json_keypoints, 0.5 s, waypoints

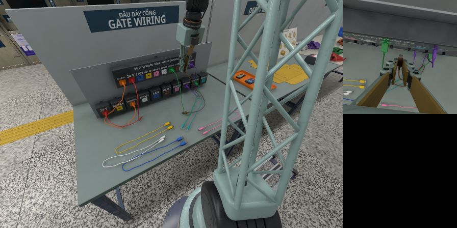R 712 -283 262, 19 0 -98, 2 -100 0, 15. Base. Head -29 44. Camera 52 170 630, 62 -35 -70, -48 -88 0
{"arm": {"points": [689.6, -283.6, 379.8, 711.9, -265.8, 262.0, 712.4, -300.3, 261.9]}, "base": [0.0, 0.0, 0.000], "head": [-0.505, 0.776]}

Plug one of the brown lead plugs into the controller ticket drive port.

{"arm": {"points": [700.9, -283.8, 373.4, 725.3, -273.6, 255.9, 725.7, -293.6, 256.0]}, "base": [0.1, 0.1, 0.001]}
